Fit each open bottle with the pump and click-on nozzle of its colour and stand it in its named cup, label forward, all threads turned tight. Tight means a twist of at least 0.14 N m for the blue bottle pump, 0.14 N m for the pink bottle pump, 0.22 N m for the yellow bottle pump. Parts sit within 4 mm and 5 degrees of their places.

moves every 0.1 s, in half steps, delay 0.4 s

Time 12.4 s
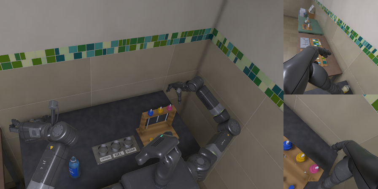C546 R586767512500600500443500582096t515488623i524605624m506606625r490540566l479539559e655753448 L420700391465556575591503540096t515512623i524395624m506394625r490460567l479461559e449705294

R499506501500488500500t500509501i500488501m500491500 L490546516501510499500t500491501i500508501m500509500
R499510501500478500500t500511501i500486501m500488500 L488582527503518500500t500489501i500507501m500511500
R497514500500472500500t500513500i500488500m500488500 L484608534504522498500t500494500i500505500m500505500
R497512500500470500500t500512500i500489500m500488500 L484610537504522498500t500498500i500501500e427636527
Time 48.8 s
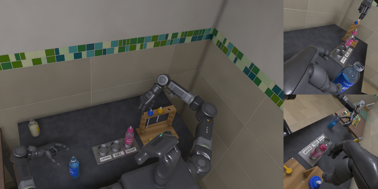C546 R546781490500600500421500439048t515515624i524579626m506578625r490540566l479539559e623745463 L433813415583553480476501403080t515501624i524406626m506406625r490460566l479461559e428789338

L501498499
hold
hold
hold
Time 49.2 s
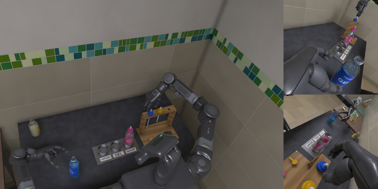C546 R554783497500600500418500442048t515515624i524579626m506578625r490540566l479539559e627746462 L433815414582553479475500403080t515501624i524406626m506406625r490460566l479461559e428790337

hold
L504498498
hold
hold
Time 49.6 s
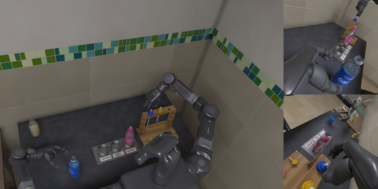C546 R554783497500600500418500442048t515515624i524579626m506578625r490540566l479539559e627746463 L433815414582553479475500403080t515501624i524406626m506406625r490460566l479461559e428790337

R501500499 L506498497
R501512499 L521506492
R503524497 L541514486
R503530497 L552520483
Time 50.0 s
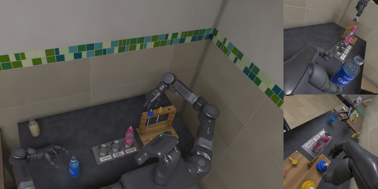C546 R553783497500600500418500442048t515515624i524579626m506578625r490540566l479539559e627746463 L433815414582553479475500403080t515501624i524406626m506406625r490460566l479461559e428790337

R503528497 L552520483
R503528497 L549520486
R503526500 L545520488
R503524500 L544518489
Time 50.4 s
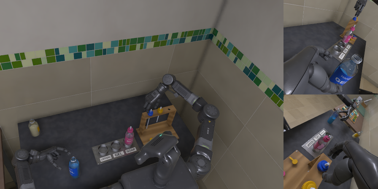C546 R553787496500600500418500442048t515515624i524579626m506578625r490540566l479539559e627748462 L439817412582553478475500403080t515501624i524406626m506406625r490460566l479461559e429791332

R501522499 L539516488
R503514497 L527510492
hold
hold
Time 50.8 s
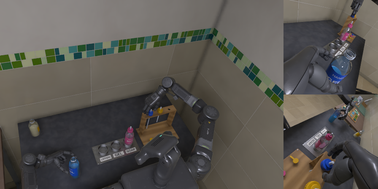C546 R554792497500600500418500442048t515515624i524579626m506578625r490540566l479539559e627750462 L448822410582553479475500403080t515501624i524406626m506406625r490460566l479461559e431793327

Rt500503500i500497500m500497500 Lt500497500i500502500m500503500
Rt500505500i500495500m500495500 Lt500494500i500504500m500505500
Ri500494500 Li500504500
Rt500504500i500494500m500495500 Lt500495500i500504500m500505500
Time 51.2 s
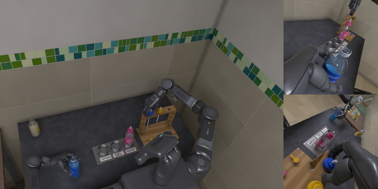C546 R554794496500600500418500442048t515515624i524579626m506578625r490540566l479539559e628751462 L451823409582553479475500403080t515501624i524406626m506406625r490460566l479461559e432794325

Rt500503500i500494500m500495500 Lt500495500i500504500m500505500
Rt500503500i500494499m500495500 Lt499495500i500504500m501505500
Rt500503500i500494499m500495500 Lt499495500i500504500m501505500
Rt500503500i500494500m500495500 Lt500495500i500505500m500505500
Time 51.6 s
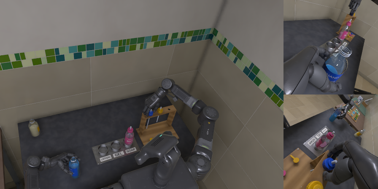C546 R554794496500600500418500442039t515520624i524574626m506573625r490540566l479539559e628751462 L451823409582553479475500403070t516495624i524410626m506411625r490460566l479461559e432794325

R501498499t500499500m500495500 Lt500495500m500505500
Rt500505499i500499500m500498499 Lt500496500i500505500m500505500
Rt501519496i499494498m499493497r500500497l500501498 Lt500501500i500505500m500505500
Rt503532490i498488496m499488495l501500497 Li500505500m499500500
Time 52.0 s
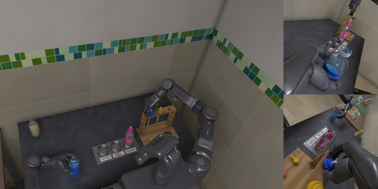C546 R554794496500600500418500442031t515522624i524568625m506568625r490540566l479539559e628751462 L451823409582553479475500403060t515490624i523414625m507416625r490460566l479461559e432794325

Rt503533489i498486495m499486494r500500497 Li500505500m500499500
Rt503533488i498483494m500483493r500500497l501501497 Li500505500
Rr500500497l500500497 Lt500494500i500503500m500503500
Rr500500497 Lt501480498i499508499m500510498r500499498l500500498
